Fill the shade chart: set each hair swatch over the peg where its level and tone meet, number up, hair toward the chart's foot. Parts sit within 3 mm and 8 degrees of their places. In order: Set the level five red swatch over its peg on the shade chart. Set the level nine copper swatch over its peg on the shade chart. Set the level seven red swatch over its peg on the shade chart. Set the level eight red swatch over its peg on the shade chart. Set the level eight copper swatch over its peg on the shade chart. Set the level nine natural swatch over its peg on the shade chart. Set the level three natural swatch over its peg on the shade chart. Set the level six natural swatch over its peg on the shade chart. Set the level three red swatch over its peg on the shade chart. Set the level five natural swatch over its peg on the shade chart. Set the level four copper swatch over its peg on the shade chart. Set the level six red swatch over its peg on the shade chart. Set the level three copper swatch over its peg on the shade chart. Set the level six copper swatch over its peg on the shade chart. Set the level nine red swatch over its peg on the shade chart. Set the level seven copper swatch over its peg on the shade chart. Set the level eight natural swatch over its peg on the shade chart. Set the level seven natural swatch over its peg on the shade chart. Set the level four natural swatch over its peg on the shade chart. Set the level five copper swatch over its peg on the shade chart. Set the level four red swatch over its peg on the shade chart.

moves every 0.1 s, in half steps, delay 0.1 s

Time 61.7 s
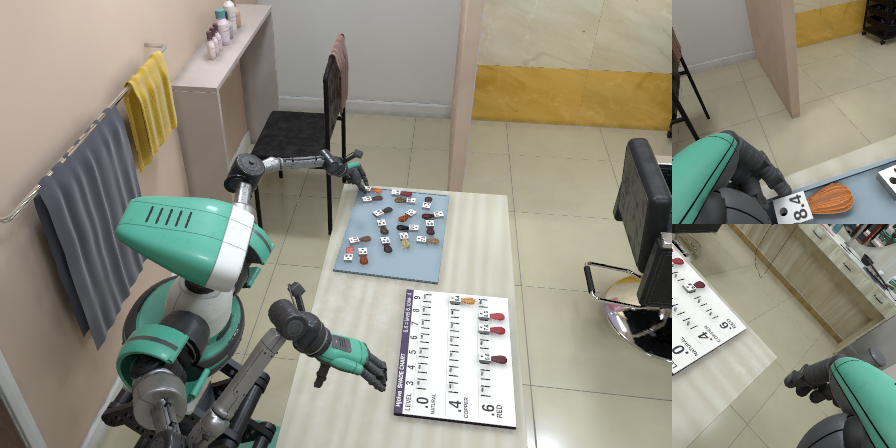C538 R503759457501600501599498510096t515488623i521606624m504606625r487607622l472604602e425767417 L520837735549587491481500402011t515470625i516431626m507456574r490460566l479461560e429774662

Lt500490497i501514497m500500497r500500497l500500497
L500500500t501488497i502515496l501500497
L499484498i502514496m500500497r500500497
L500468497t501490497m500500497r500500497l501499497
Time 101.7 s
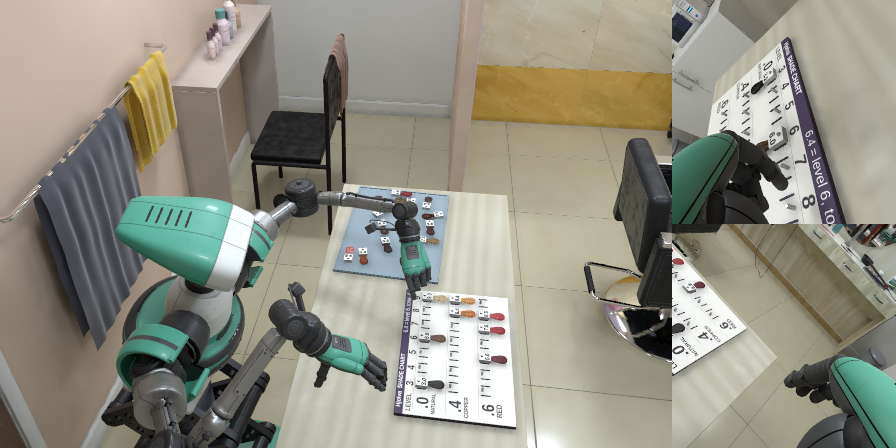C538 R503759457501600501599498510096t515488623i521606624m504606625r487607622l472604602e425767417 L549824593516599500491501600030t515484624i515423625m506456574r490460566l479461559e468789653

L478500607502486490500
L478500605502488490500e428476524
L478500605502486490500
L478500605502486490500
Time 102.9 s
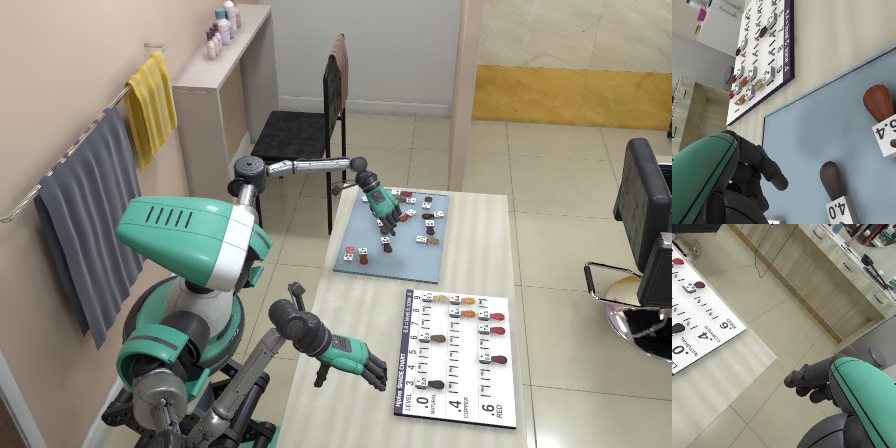C538 R503759457501600501599498510096t515488623i521606624m504606625r487607622l472604602e425767417 L536825663536592515461500592030t515484624i515423625m506456574r490460566l479461559e431777662

L480504600505486491500
L480510595506488492500
L483520579506490492500
L486526564505490493500
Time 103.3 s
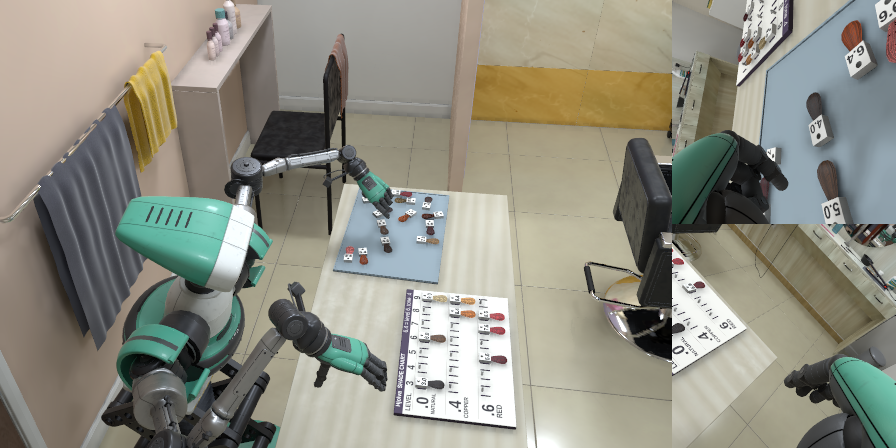C538 R503759457502600501599498510096t515488623i521606624m504606625r487607622l472604602e425767417 L532826686541589522452500588030t515484624i515423625m506456574r490460566l479461559e429778662

L490524547
L493518532503496497500
L497510518
L499504508
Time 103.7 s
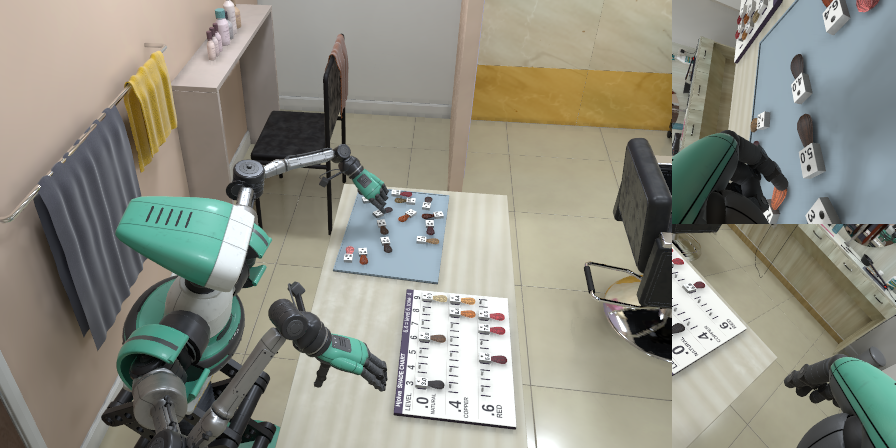C538 R503759457501600501599498510096t515488623i521606624m504606625r487607622l472604602e425767417 L530831697543587526448500585030t515484624i515423625m506456574r490460566l479461559e430780662

hold
hold
L497516500500496500500t500498500i500502500
L496530501500494500500t500496500i500504500
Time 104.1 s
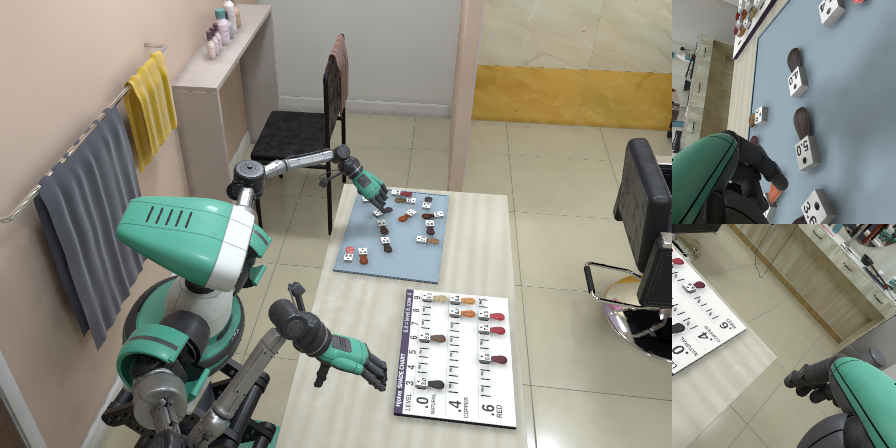C538 R503759457501600501599498510096t515488623i521606624m504606625r487607622l472604602e425767417 L530831698543587526447500585030t515484624i515423625m506456574r490460566l479461559e431781663

L497528500500496500500t500496500
L499520498t500496500i500504500
L499510498t500496500i500504500
L500504500
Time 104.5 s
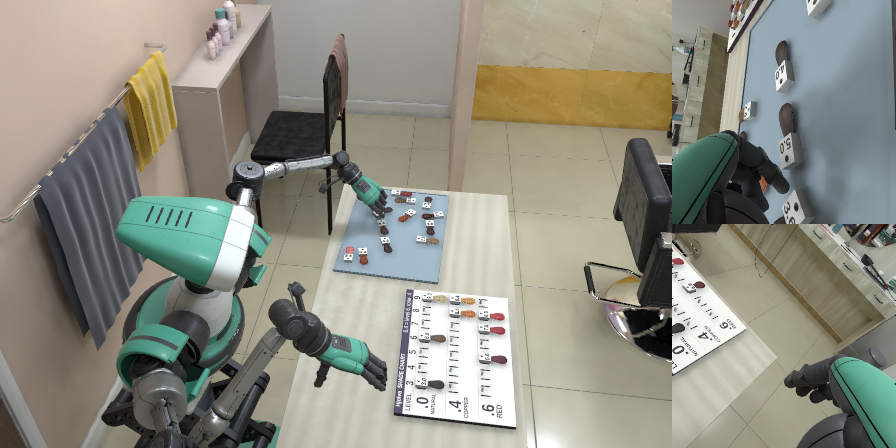C538 R503759457501600501599498510096t515488623i521606624m504606625r487607622l472604602e425767417 L529837698542587528445500583024t515480624i515427625m506456574r490460566l479461559e430781663

L500500500t500496500i500504500
Lt500496500i500504500
Lt500496500
Lt500496500i499504500
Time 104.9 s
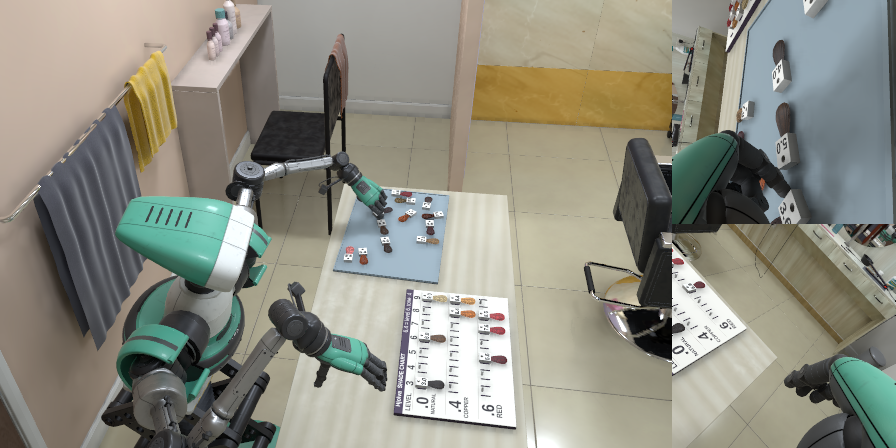C538 R503759457501600501599498510096t515488623i521606624m504606625r487607622l472604602e425767417 L529837698542587528445500583018t515477624i516431625m506456574r490460566l479461559e430781663

Lt500495500
L500496500t500495500i500504500
L500482500t500495500i500505500
L500468500t501497499i501504499
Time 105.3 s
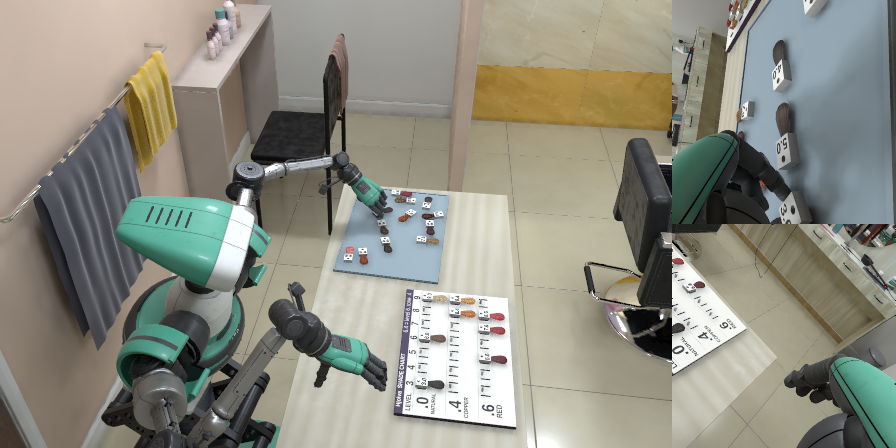C538 R503759457501600501599498510096t515488623i521606624m504606625r487607622l472604602e425767417 L529837698542587528445500583013t515473625i515434625m506456574r490460566l479461559e430781663

L500474500t501493498i502508498m500500498r500500498l500500498
Lt501487496i502512496m500500497r500500497
Lm500500497l501500497
Li501513496m500500497r500500497
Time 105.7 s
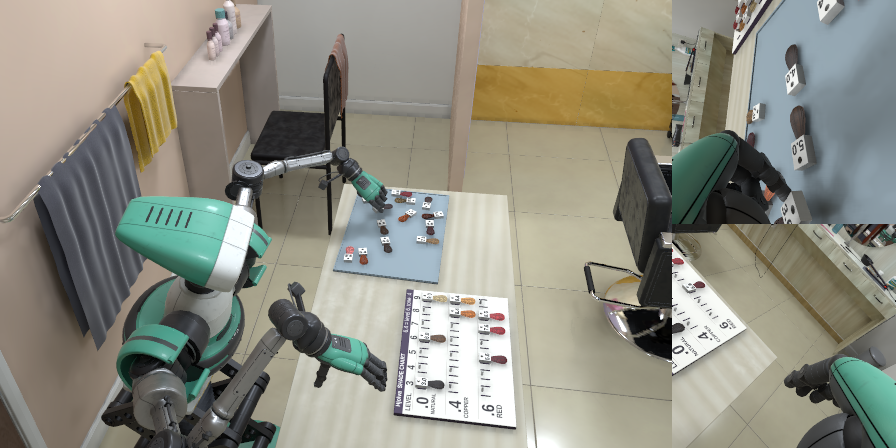C538 R503759457501600501599498510096t515488623i521606624m504606625r487607622l472604602e425767417 L529833698542587528445500583011t515472624i516435625m506456572r490460564l479461558e430780662

L500498497t501487497m500500497r500500497l501499498
L503486482500502500500m500500497l500500498
L510474465500504500500m500500497r500500497l500500498
L518466443500506500500
